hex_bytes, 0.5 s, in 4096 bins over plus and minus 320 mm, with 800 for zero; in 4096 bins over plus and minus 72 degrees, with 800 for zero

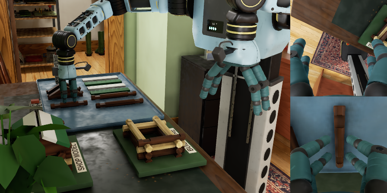R -287 483 1272, 1 100 -1, 34 -1 -94, 26, tips 19 -21 131, 19 21 131, -19 21 131, -19 -21 131. L 197 272 721, 0 100 0, -72 0 69, 112, tips 19 66 131, 19 -66 131, -19 -66 131, -19 66 131. Base. Camera 527, 0 35 94, 100 -1 0

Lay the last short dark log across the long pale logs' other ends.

80880E7FF800800800C3B800800800800800800800800800800800800800800800800800800000800800800800800800800800800800800800800800800
